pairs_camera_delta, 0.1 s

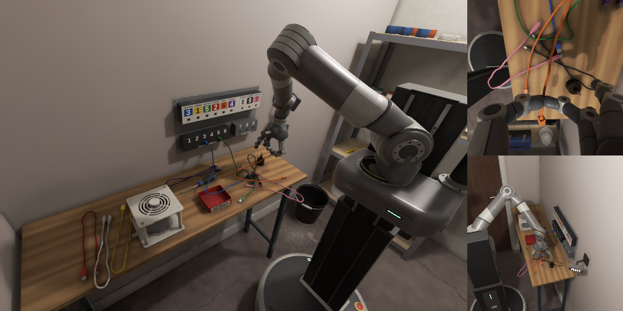R 197 -11 1140, -9 82 56, -53 -52 67, 0, tips 0 -13 158, 30 94 176, 0 5 161, -30 95 177. Base. Camera 1562, 7 -83 -55

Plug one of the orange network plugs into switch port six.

position x=+21 y=+10 z=+25 rotation rx=-0.2 ry=+4.2 rz=+2.9 thumb thumb_x=+0 thumb_y=+20 thumb_z=-15 index index_x=+0 index_y=+0 index_z=+0 middle middle_x=+0 middle_y=-32 middle_z=-27 ring ring_x=+0 ring_y=+0 ring_z=+0 | base forward=+0 left=+0 turn_left=+0.0
